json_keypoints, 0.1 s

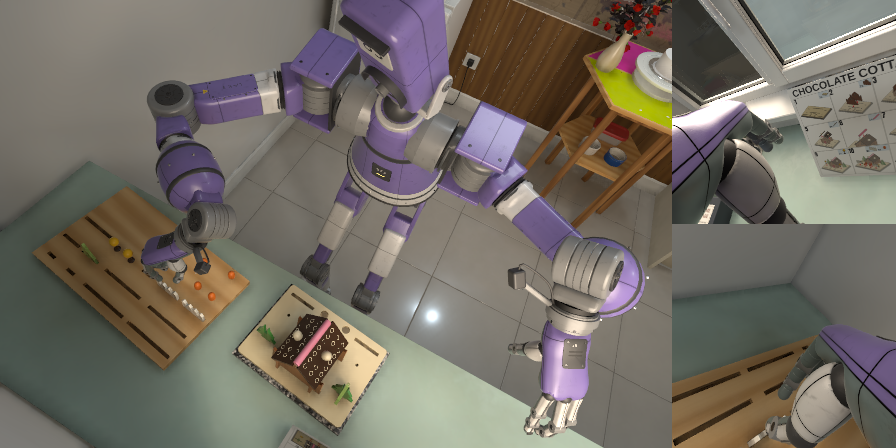R 528 -270 157, 7 4 -100, 44 -90 -1, 10, tips 15 29 124, 15 65 125, 6 43 74, -10 40 66. L 463 399 396, 0 0 -100, -86 -50 0, 96, tips 15 12 123, 21 -106 124, 4 -106 125, -13 -107 122. Base. Camera 802 145 1057, -55 -16 -82, -47 87 14
{"right": {"points": [520.1, -274.7, 276.3, 521.9, -256.2, 156.8, 535.0, -283.1, 156.6], "thumb": [14.9, 29.1, 124.1], "index": [15.2, 64.6, 125.3], "middle": [6.4, 43.4, 74.1], "ring": [-9.9, 40.2, 65.5]}, "left": {"points": [462.9, 399.7, 515.7, 413.0, 370.2, 395.7, 513.3, 428.4, 395.7], "thumb": [15.1, 12.0, 123.1], "index": [21.1, -105.7, 124.2], "middle": [4.0, -106.2, 125.3], "ring": [-12.5, -106.9, 121.5]}, "base": [0.0, 0.0, 0.000]}

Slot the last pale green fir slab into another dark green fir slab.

{"right": {"points": [523.2, -325.2, 272.2, 525.2, -308.1, 152.6, 535.0, -336.5, 152.4], "thumb": [14.6, 29.6, 124.1], "index": [15.0, 64.0, 125.3], "middle": [6.4, 43.4, 74.2], "ring": [-10.5, 40.6, 65.0]}, "left": {"points": [462.9, 399.5, 515.8, 413.0, 370.1, 395.8, 513.3, 428.3, 395.9]}}
